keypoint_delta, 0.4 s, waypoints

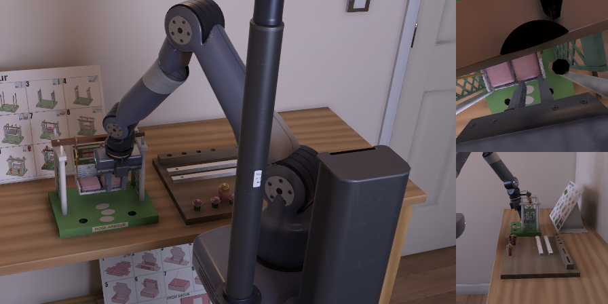R -216 935 1461, -10 96 25, 93 0 37, 26. Base. Camera 1021, 4 49 87, 100 -8 0

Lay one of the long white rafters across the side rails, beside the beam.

R505482481502500503502499503 B500500500
